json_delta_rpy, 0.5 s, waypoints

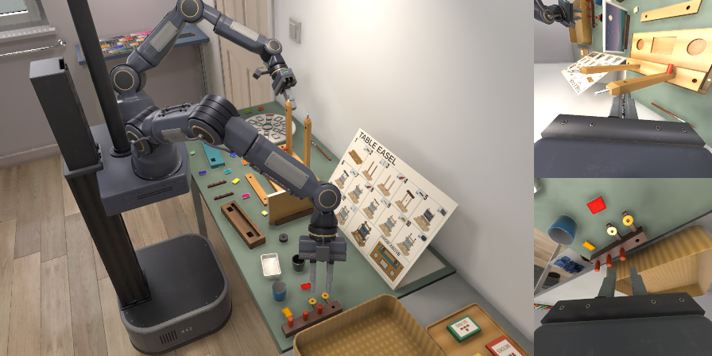R 317 -758 105, -26 -46 -85, 87 -50 0, 25. L 561 -136 242, 0 -76 -64, 0 64 -76, 2. Base. Camera -22 -1257 911, 31 73 -62, 91 -41 -4

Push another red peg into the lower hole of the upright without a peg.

{"right": {"position": {"x": -5.8, "y": -10.0, "z": -59.7}}, "left": {"position": {"x": 0.0, "y": 0.1, "z": 0.0}, "grip": 0.05}}
